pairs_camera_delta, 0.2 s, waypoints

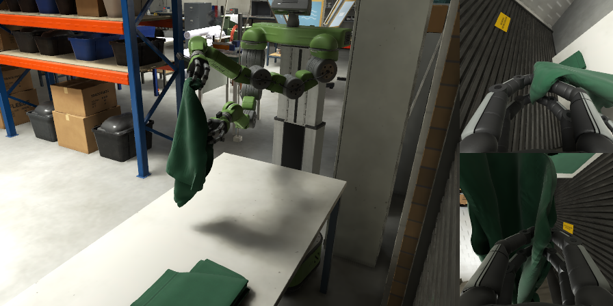R -92 -65 1508, -42 50 -76, 91 18 -38, 0, tips 18 -5 148, 18 11 148, -18 8 148, -18 -8 148. L -119 -261 1386, 6 71 -70, -48 63 61, 1, tips 18 10 144, 18 -7 144, -18 -9 144, -18 6 142. Base. Camera 1702, 1 -91 -41

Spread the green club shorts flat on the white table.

R: position x=+0 y=+0 z=+0 thumb thumb_x=+0 thumb_y=+32 thumb_z=-22 index index_x=+0 index_y=-46 index_z=-33 middle middle_x=+0 middle_y=-44 middle_z=-34 ring ring_x=+0 ring_y=+44 ring_z=-33 | L: position x=+0 y=-1 z=+0 rotation rx=-0.1 ry=-0.1 rz=+0.2 grip=-1 thumb thumb_x=+0 thumb_y=-23 thumb_z=-14 index index_x=+0 index_y=+34 index_z=-23 middle middle_x=+0 middle_y=+34 middle_z=-23 ring ring_x=+0 ring_y=-31 ring_z=-20
